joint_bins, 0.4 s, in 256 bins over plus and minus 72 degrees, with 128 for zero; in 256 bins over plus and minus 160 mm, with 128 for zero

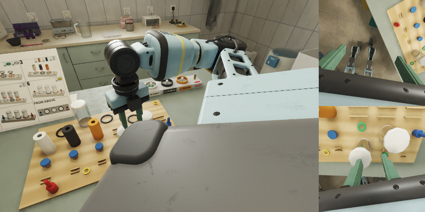R joints 94 87 -62 133 95 -97 81, 331 -383 144, -1 0 -100, -56 -83 1, 42. L joints 126 3 -67 84 -80 114 -94, 430 -34 318, 0 0 -100, 0 -100 0, 110. Torso joints 432. Base. Head -70 40. Camera 128 -80 502, 26 -72 -64, -94 -34 0

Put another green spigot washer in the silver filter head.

128 127 128 127 128 128 128 96 128 128 128 127 128 128 127 255 128 73 125 128 128 128
